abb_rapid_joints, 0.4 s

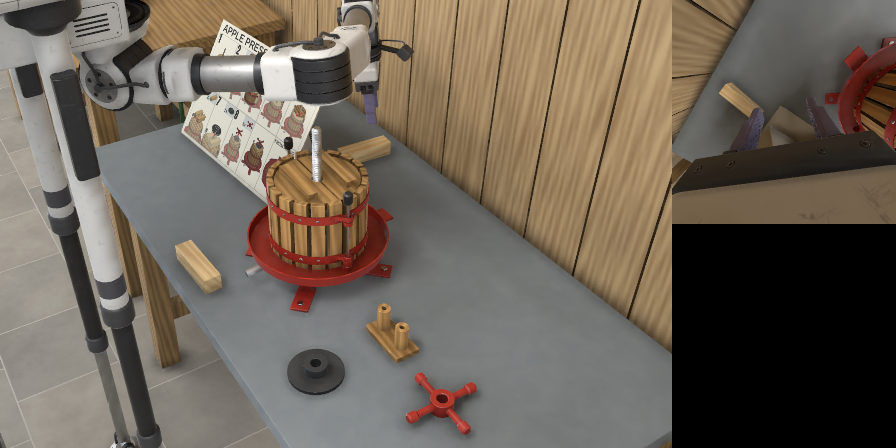R joints 53 98 -95 106 -91 83 90, 752 -21 210, 10 -8 -99, -59 -80 1, 60. Torso joints 685. Base. Camera -100 -1236 1048, 42 67 -61, 85 -53 0
MoveAbsJ [53.0,98.1,-95.3,106.1,-91.3,82.9,89.8], vmax, fine, tool0;
g_MoveTo 60.3;
Set_torso [685.2];
Set_base [0.0,0.0,0.0];

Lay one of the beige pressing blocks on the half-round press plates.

MoveAbsJ [42.6,93.0,-97.9,96.2,-90.6,80.8,72.2], vmax, fine, tool0;
Set_base [-0.1,-0.1,0.0];
